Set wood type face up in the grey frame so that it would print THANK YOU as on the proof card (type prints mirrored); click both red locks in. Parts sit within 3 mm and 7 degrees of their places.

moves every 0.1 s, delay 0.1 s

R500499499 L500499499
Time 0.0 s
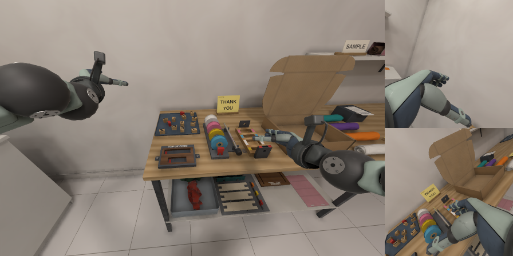C536 R556566334434534567575525561081t513490603i518589604m503590605r489590602e620550253 L436526360527524593592523468080t513510603i518411604m503411605r489410602e406523260 E500536

R500497499 L500498499
R499493499e500494501 L499494499e500494501
R499487499e500487501 L499487498e500487501
R499481499e500481501 L499481498e500481501
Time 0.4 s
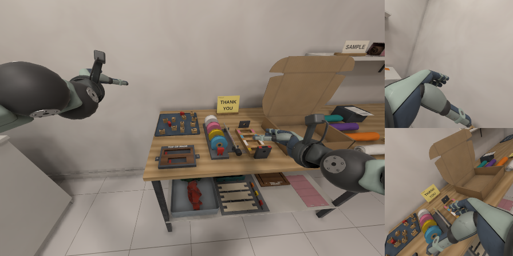C536 R556565335434534567575525561081t513490603i518589604m503590605r489590602e620550253 L436526360527524593592523468080t513510603i518411604m503411605r489410602e406522259 E500536

R500477498e500478500 L500476498e501479500
R500472498e499476499 L500472499e501478500
R500474499e499477500 L500474499e501478500
R499478499e500478501 L499478499e500479501
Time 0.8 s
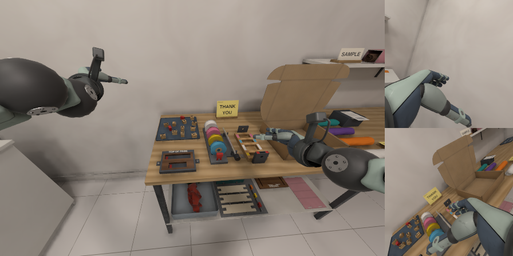C536 R556564334434534567575525561081t513490603i518589604m503590605r489590602e620549253 L436524360527524593592523467080t513510603i518411604m503411605r489410602e406522259 E500536

R499480499e500479501 L499479499e500479501
R499478499e500479501 L499479499e500479501
R500478499e500479500 L500478499e501479501
R500478499e500479500 L500478498e501479501
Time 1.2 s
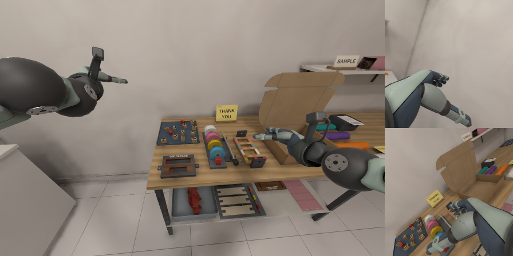C536 R556564334434534567575525561081t513490603i518589604m503590605r489590602e620549253 L436525360527524593592523468080t513510603i518411604m503411605r489410602e406522259 E500536

R500479499e500479501 L500479498e500479501
R499478499e500478501 L500478499e500478501
R499477499e500478500 L499478499e500478501
R500477499e500478500 L499478499e500479501
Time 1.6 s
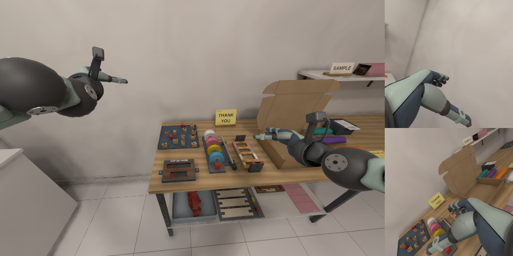C536 R556564335434534567575525561081t513490603i518589604m503590605r489590602e620549253 L436525360527524593592523467080t513510603i518411604m503411605r489410602e406522259 E500536

R500479498e500479500 L499479498e500479501
R500479498e500479501 L500479499e500479501
R499480499e500479501 L500480499e500479501
R499483499e500481501 L500483499e500480502
